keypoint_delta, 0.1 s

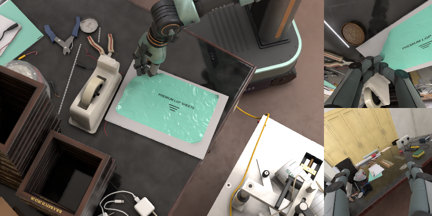R -245 1170 1164, -77 7 -64, -56 41 72, 126, tips 0 -75 146, 12 74 147, -12 74 147. L -58 1396 608, -28 94 -18, 52 -1 -86, 0, tips 0 -2 143, 12 0 146, -12 3 144. Camera 1453, 0 94 33, 100 0 0

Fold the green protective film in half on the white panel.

R500500500 L500500500t500476482i500522486m500518488
